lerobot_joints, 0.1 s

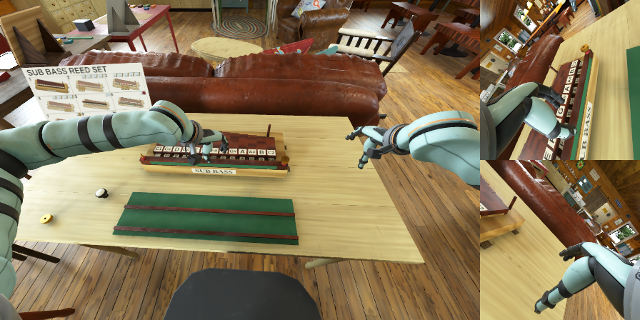R joints 33 77 -18 126 77 -86 77, 491 -310 961, 10 0 -99, 99 0 10, 81, tips 13 -10 103, 20 89 104, 5 89 105. L joints 74 63 -63 121 80 -70 60, 479 99 934, 1 -1 -100, -77 64 -1, 44, tips 13 -11 105, 20 -68 106, 5 -67 105. Torso joints 217. Base. Camera 156 4 1332, 61 4 -79, 6 -100 -1
{"right_j1.pos": 33.3, "right_j2.pos": 77.3, "right_j3.pos": -17.7, "right_j4.pos": 126.4, "right_j5.pos": 76.8, "right_j6.pos": -86.5, "right_j7.pos": 77.2, "right_grip.pos": 100, "right_thumb_x.pos": 12.7, "right_thumb_y.pos": -10.2, "right_thumb_z.pos": 103.4, "right_index_x.pos": 19.9, "right_index_y.pos": 89.2, "right_index_z.pos": 104.3, "right_middle_x.pos": 5.4, "right_middle_y.pos": 89.4, "right_middle_z.pos": 105.4, "left_j1.pos": 74.1, "left_j2.pos": 62.6, "left_j3.pos": -63.2, "left_j4.pos": 121.4, "left_j5.pos": 80.1, "left_j6.pos": -69.7, "left_j7.pos": 60.1, "left_grip.pos": 54, "left_thumb_x.pos": 12.5, "left_thumb_y.pos": -11.2, "left_thumb_z.pos": 104.6, "left_index_x.pos": 19.6, "left_index_y.pos": -67.6, "left_index_z.pos": 105.6, "left_middle_x.pos": 5.3, "left_middle_y.pos": -67.4, "left_middle_z.pos": 105.4, "t1.pos": 216.8, "forward.pos": 0.0, "left.pos": 0.0, "turn_left.pos": 0.0}

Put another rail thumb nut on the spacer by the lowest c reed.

{"right_j1.pos": 33.4, "right_j2.pos": 77.3, "right_j3.pos": -17.8, "right_j4.pos": 126.4, "right_j5.pos": 76.8, "right_j6.pos": -86.6, "right_j7.pos": 77.3, "right_grip.pos": 100, "right_thumb_x.pos": 12.7, "right_thumb_y.pos": -10.2, "right_thumb_z.pos": 103.4, "right_index_x.pos": 20.0, "right_index_y.pos": 89.4, "right_index_z.pos": 104.4, "right_middle_x.pos": 5.9, "right_middle_y.pos": 89.6, "right_middle_z.pos": 105.8, "left_j1.pos": 70.6, "left_j2.pos": 71.1, "left_j3.pos": -62.1, "left_j4.pos": 125.7, "left_j5.pos": 78.4, "left_j6.pos": -69.7, "left_j7.pos": 65.8, "left_grip.pos": 54, "left_thumb_x.pos": 12.3, "left_thumb_y.pos": -11.5, "left_thumb_z.pos": 104.5, "left_index_x.pos": 19.6, "left_index_y.pos": -67.8, "left_index_z.pos": 105.6, "left_middle_x.pos": 5.3, "left_middle_y.pos": -67.5, "left_middle_z.pos": 105.4, "t1.pos": 216.9, "forward.pos": -0.1, "left.pos": 0.0, "turn_left.pos": 0.0}
